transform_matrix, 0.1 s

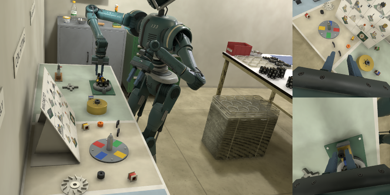R 358 -156 916, 0 0 -100, -89 45 0, 23. L 480 370 1093, 61 15 -78, 24 -97 1, 36. Base. Camera 1313 1437 1649, -60 -68 -42, -78 61 14
right matrix: -0.447 -0.895 0.005 0.358 -0.895 0.447 0.004 -0.156 -0.006 -0.002 -1.000 0.916; gripper: 0.023
left matrix: 0.758 0.243 0.606 0.480 0.194 -0.970 0.146 0.370 0.623 0.007 -0.782 1.093; gripper: 0.036
base: 0.000 0.000 0.000

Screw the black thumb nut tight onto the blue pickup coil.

right matrix: -0.446 -0.895 0.005 0.358 -0.895 0.446 0.004 -0.156 -0.006 -0.003 -1.000 0.916; gripper: 0.001
left matrix: 0.757 0.243 0.606 0.480 0.194 -0.970 0.146 0.371 0.623 0.007 -0.782 1.093
